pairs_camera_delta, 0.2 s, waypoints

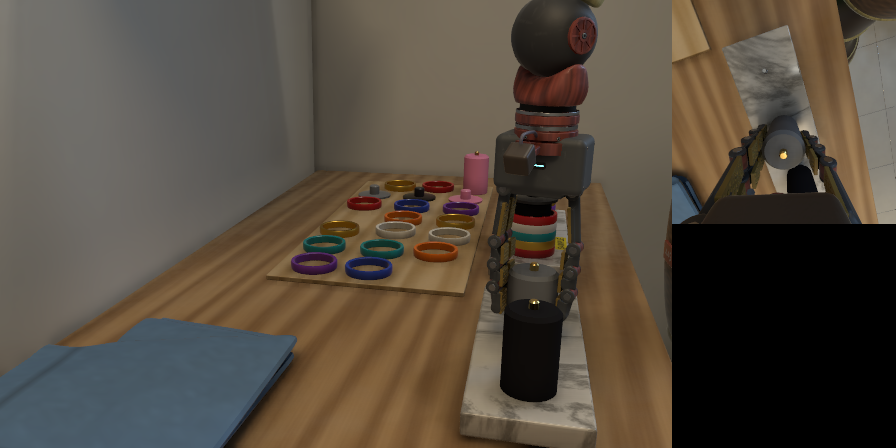R 217 79 767, 0 96 27, 86 14 -49, 52. Base. Camera 372, -1 -96 -27

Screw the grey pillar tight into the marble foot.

position x=+2 y=+0 z=+1 rotation rx=+0.1 ry=-0.5 rz=-0.3 grip=+14 | base forward=+0 left=+0 turn_left=+0.0
